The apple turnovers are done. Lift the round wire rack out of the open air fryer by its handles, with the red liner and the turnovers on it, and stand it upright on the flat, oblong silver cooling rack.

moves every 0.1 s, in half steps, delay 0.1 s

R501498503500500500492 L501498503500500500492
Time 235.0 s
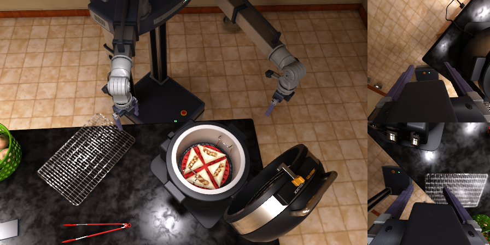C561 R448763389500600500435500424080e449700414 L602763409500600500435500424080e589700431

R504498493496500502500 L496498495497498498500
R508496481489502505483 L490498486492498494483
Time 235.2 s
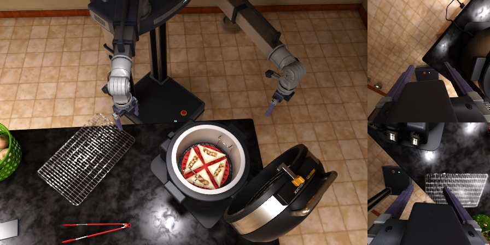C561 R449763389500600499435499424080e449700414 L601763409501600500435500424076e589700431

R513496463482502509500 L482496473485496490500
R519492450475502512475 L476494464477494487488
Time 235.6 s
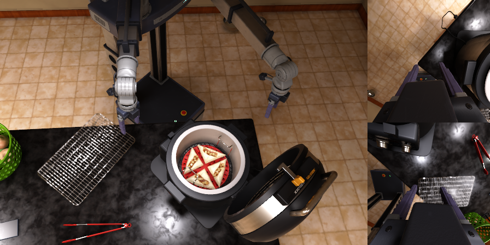C561 R452762379492598484434483427055e456700414 L597762402509599486438494422055e580700433

R541476428463500512500 L457478450467492485500
R548470428460498509492 L454474450466494487492
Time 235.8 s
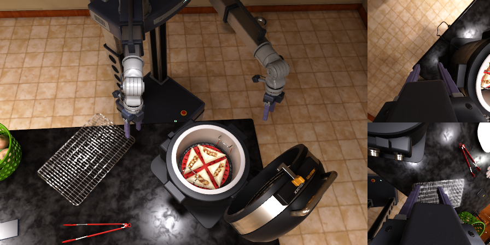C561 R456760372488595472435471430046e461700414 L592760396515596475440489421047e572700434

R554464430460496507500 L453468452463494487500
R560458435460496507492 L450462452462494489491
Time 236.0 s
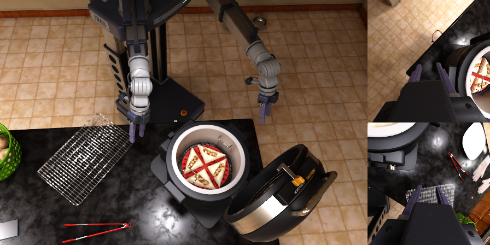C561 R461757364486590459437460434039e466700415 L588757391520591464441482422039e565700436

R567454439459494504500 L450458457462496492500
R574450443460490502491 L445454461461496493492
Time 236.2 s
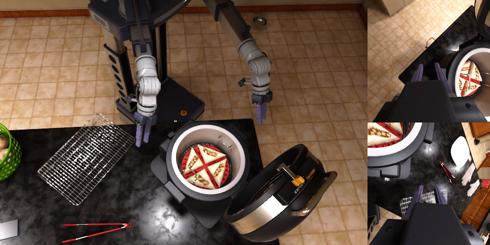C561 R470751356486582444439448440027e472700416 L581752385524584451441472424026e559700439

R580446448461488498500 L442450464460496495500
R586444454462488496500 L440446467462498496500
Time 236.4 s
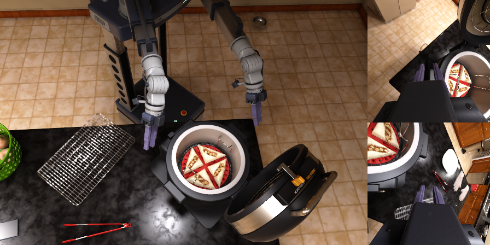C561 R478746351489574433441441445022e477700417 L575748381526576440442463427022e552700442

R592440460462486496500 L438442471461500498500
R596438468463484494500 L436438474461500498500
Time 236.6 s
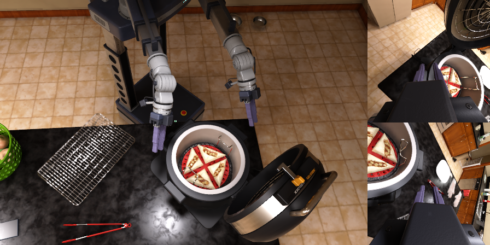C561 R487741347493565424443435450022e482700418 L569742378527567431442454433022e546700445

R602436477464482493500 L432436479461502501500
R605436483465480491500 L431432485460504502500
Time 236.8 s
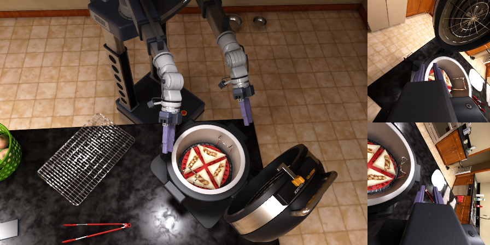C561 R495736345498558418444432453022e487700420 L563737376527560424441448438022e540700448

R599440489469480492500 L435436490464504503500
R587448496475482491500 L442442493469504503500
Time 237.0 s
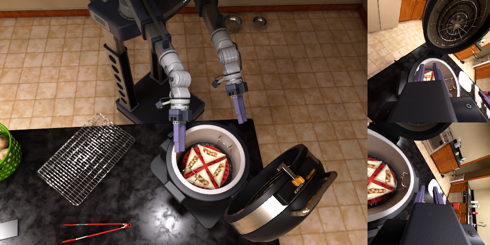C561 R505731344505549413445429457022e492700421 L557731375525550417441440446022e535700451

R571458502481484492500 L453452495474504502500
R553468504486488496500 L467462499482502502500
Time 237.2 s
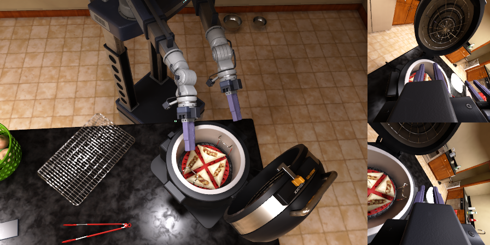C561 R513726344511542410445427459022e495700423 L552727374524542413441435452022e531700453

R533478505491492496500 L479476503487502501500
L491486503
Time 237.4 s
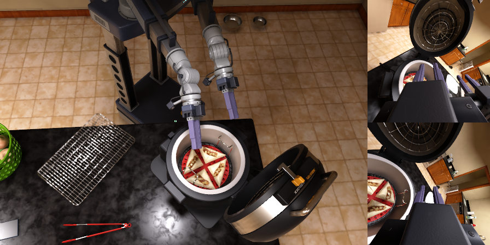C561 R517724344515538409445427460022e496700423 L549724374523538410441432456022e529700455

hold
hold
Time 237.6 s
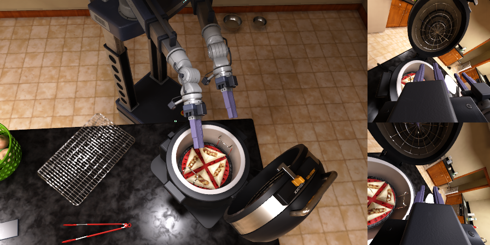C561 R517724344515538409445427460022e496700424 L549724374523537410441432457022e529700455

hold
R502498501
hold
R503496502 L502498504
hold
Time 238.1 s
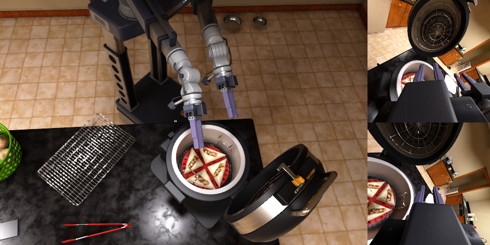C561 R517724344515538409445427460022e496700424 L549724374523537410441432456022e529700455

hold
R501498503
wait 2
R501500503 L501502503
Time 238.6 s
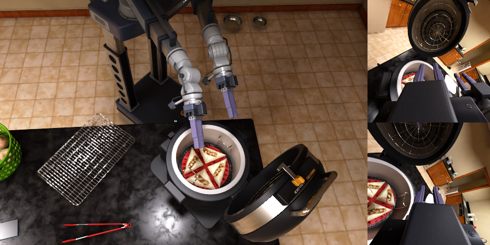C561 R517724344515538409445427460022e496700424 L549724374523538410441432456022e530700455

R501510503e502514501 L501512503e500514500
R501526503e502530501 L501526503e500530500
